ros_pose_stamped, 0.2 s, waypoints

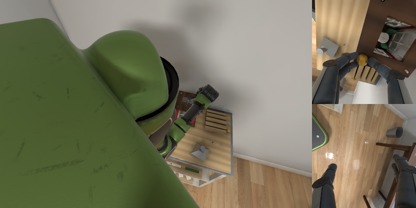R 339 -317 110, 40 -15 -90, 85 -31 43, 126, tips 0 -75 146, 12 74 147, -12 74 147. L 506 448 211, -2 -4 -100, 45 89 -4, 21, tips 0 18 145, 12 -21 147, -12 -20 147. Base. Head 68 55. Camera 59 68 998, 22 54 -82, 93 -38 0
right_pose: {position: {x: 0.3392, y: -0.3168, z: 0.1105}, orientation: {x: 0.800, y: 0.559, z: 0.125, w: 0.179}}
right_gripper: {position: 0.1261}
right_thumb: {thumb_x: 0.0000, thumb_y: -0.0749, thumb_z: 0.1456}
right_index: {index_x: 0.0115, index_y: 0.0737, index_z: 0.1467}
right_middle: {middle_x: -0.0115, middle_y: 0.0737, middle_z: 0.1467}
left_pose: {position: {x: 0.5061, y: 0.4479, z: 0.2109}, orientation: {x: -0.230, y: -0.973, z: 0.021, w: 0.005}}
left_gripper: {position: 0.0211}
left_thumb: {thumb_x: 0.0000, thumb_y: 0.0177, thumb_z: 0.1448}
left_index: {index_x: 0.0115, index_y: -0.0211, index_z: 0.1471}
left_middle: {middle_x: -0.0115, middle_y: -0.0200, middle_z: 0.1467}
base: {forward: 0.0000, left: 0.0000, turn_left: 0.000}
head: {pan: 1.181, tilt: 0.952}

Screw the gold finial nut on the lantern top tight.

right_pose: {position: {x: 0.3395, y: -0.3166, z: 0.1104}, orientation: {x: 0.800, y: 0.559, z: 0.125, w: 0.179}}
right_index: {index_x: 0.0115, index_y: 0.0736, index_z: 0.1468}
right_middle: {middle_x: -0.0115, middle_y: 0.0736, middle_z: 0.1468}
left_pose: {position: {x: 0.5046, y: 0.4487, z: 0.2112}, orientation: {x: 0.101, y: -0.995, z: 0.017, w: 0.000}}
left_gripper: {position: 0.0203}
left_thumb: {thumb_x: 0.0000, thumb_y: 0.0177, thumb_z: 0.1446}
left_index: {index_x: 0.0115, index_y: -0.0185, index_z: 0.1466}
left_middle: {middle_x: -0.0115, middle_y: -0.0192, middle_z: 0.1463}
base: {forward: -0.0002, left: 0.0002, turn_left: 0.000}
